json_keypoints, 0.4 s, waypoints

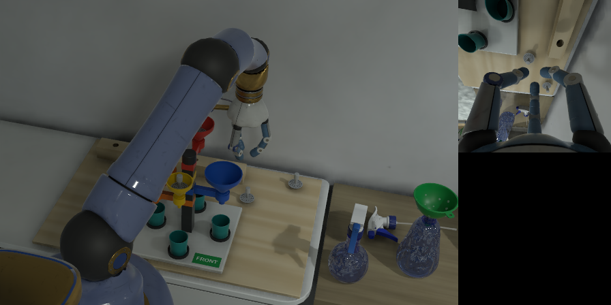R 605 -132 148, 0 -1 -100, 93 -36 0, 23, tips 0 -20 146, 17 9 147, -17 10 147. Base. Camera -650 -339 1140, 77 15 -62, 23 -97 5
{"arm": {"points": [605.6, -131.1, 267.6, 585.0, -124.4, 147.6, 625.0, -139.8, 147.6], "thumb": [0.0, -19.7, 146.3], "index": [16.7, 9.5, 146.7], "middle": [-16.7, 9.9, 146.8]}, "base": [0.0, 0.0, 0.000]}

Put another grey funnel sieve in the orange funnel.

{"arm": {"points": [588.8, -149.8, 200.1, 569.0, -143.3, 79.9, 609.6, -157.7, 80.2], "thumb": [0.0, -19.6, 146.1], "index": [16.8, 9.6, 146.7], "middle": [-16.8, 10.0, 146.8]}, "base": [0.1, 0.0, 0.000]}
